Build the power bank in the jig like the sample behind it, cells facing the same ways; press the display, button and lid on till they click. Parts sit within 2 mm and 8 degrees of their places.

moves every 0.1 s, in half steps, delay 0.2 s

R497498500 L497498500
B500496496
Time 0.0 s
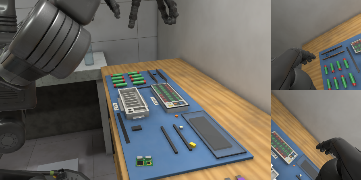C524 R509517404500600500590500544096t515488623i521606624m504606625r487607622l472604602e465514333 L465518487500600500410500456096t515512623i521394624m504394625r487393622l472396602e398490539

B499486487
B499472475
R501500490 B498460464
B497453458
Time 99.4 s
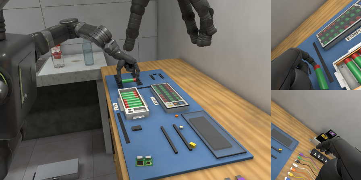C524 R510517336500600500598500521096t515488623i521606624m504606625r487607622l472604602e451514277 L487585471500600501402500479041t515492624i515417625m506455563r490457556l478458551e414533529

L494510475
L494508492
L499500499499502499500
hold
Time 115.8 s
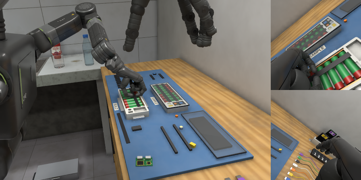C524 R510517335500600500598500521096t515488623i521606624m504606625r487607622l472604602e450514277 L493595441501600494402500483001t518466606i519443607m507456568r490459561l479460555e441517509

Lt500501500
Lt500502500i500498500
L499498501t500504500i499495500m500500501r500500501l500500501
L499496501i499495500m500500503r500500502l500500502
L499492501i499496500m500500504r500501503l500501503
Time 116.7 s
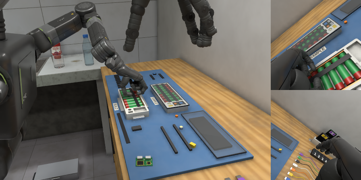C524 R510517335500600500598500521096t515488623i521606624m504606625r487607622l472604602e450514277 L493593441501600494402500483008t517470606i518437608m507457573r491460565l478461558e440517509

hold
Rm500499500
Ri498500500m500485500r500492501l500499501
Ri496500500m500453485r500462496l502480507
Ri495500500m501445465r502437471l505448498
Rm502459453r502447450l507438471
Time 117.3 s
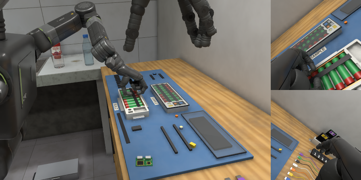C524 R510517335500600500598500521096t515488623i520606624m504596625r487601622l472603603e450514277 L493593441501600494402500483008t517470606i518436608m507457574r491460566l478461559e440516509

Ri498500500m502483464r502474452l505459452
Rm501495483r501496473l502486462
Rm501498495l500500483
hold
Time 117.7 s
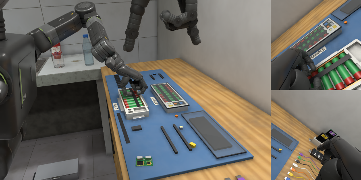C524 R510517335500600500598500521072t515488623i516605624m506545577r490540572l479538570e450514277 L493593441501600494402500483008t517470606i518436608m507457574r491460566l478461559e440516509

R496506504t500505501i500495501r500500499l501501498 L497488503
R494520509500502500500t500511501i500489501r500500499 L497472503e490480499
R490542513500504500500t500512501i500488501 L493450516e472470509
R488564519500508500500t500511499i500487495l500500499 L489432537e448470528
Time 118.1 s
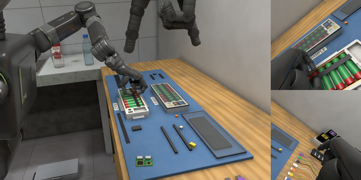C524 R510518336500600500598500521067t515491624i516602625m507543575r490540567l479539561e450514277 L493592441501600494402500483008t517470606i518436608m507457574r491460566l478461559e440516509

R485582524500508500500t500511494i500487487 L481432565e422480549
R484592529500508500500t500512486i500487483 L475448592501500501500
R482598530500510500500t501511484i501492488 L471466608
R485598530500510500500t500504491 L471472614504500501500
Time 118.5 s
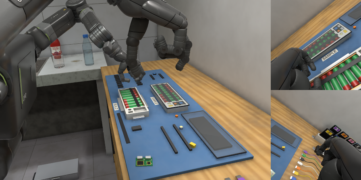C524 R508532339500600500599500517040t515507621i516582616m507543575r490540566l479539560e449519275 L491580450502600494402501483008t517470606i518436608m507457574r491460566l478461559e430511514

R484598529500510500500t500503495i500501500 L469474612e393534550
R482600527500510500500t500505498i500496498m500500499r500500499l500500499 L469472612e393538541
R482600527500510500500t500502498i500499499r500500499l501500500 L469470612503500500500
R484598529500510500500t500503499i500497499l501500500 L469472612504500501500
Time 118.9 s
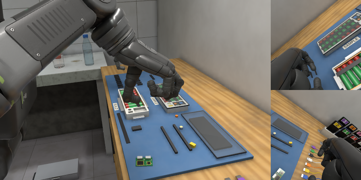C524 R505553345500600500600500509030t516515608i516578608m507543575r490540566l479539560e449525273 L485574473501600495402500483008t517470606i518436608m507457574r491460566l478461559e408516527

R485598527500510500500t500500499i500501501r500500501e521508512 L471474611
R485598527499508499500m500500501 L471472611504500501500
R485594524500508497500t500499500 L471472611
R486588520501508499500i500501500 L471472611504500501500
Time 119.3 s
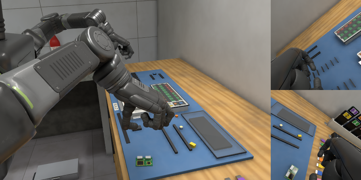C524 R502574351499600500600501502026t516518607i516575607m507543574r490540566l479539559e453528274 L480569496501600497402500482008t517470606i518436608m507457574r491460566l478461559e389527533

R490576516 L471472611
R496556507500502500500 L471474605504500501500
R499534501 L476478591
R499514499 L481482565
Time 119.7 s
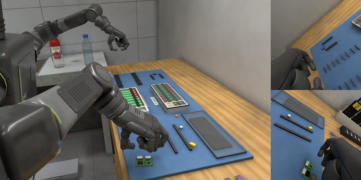C524 R500591355500600500600500498027t516517607i516576608m507543575r490540566l479539559e459532278 L474563519500600499402500482008t517470606i518436608m507457574r491460566l478461559e378536534

L488488538
L495494514
hold
R500498497
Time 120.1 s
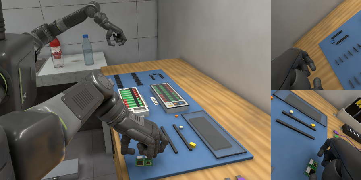C524 R500594355500600500600500498027t516517607i516576608m507543575r490540566l479539559e460533278 L471561531500600500402500482008t517470606i518436608m507457574r491460566l478461559e374540533

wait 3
R499496499 L500496497
hold
hold
R500498497
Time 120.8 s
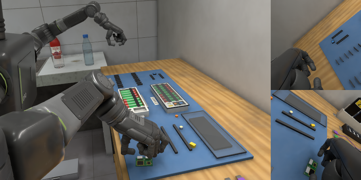C524 R500594355500600500600500498027t516517607i516576608m507543575r490540566l479539559e460533278 L471561531500600500402500482008t517470606i518436608m507457574r491460566l478461559e374540533

hold
hold
R499510504
R500520508500502500500
R499526507
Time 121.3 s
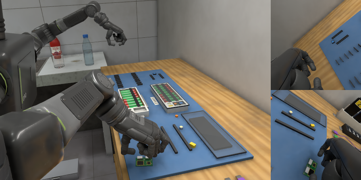C524 R500594355500600500600500498027t516517607i516576608m507543575r490540566l479539559e460533278 L471561531500600500402500482008t517470606i518436608m507457574r491460566l478461559e374540533

R499524501e509502506
R499514499
R499504499
hold
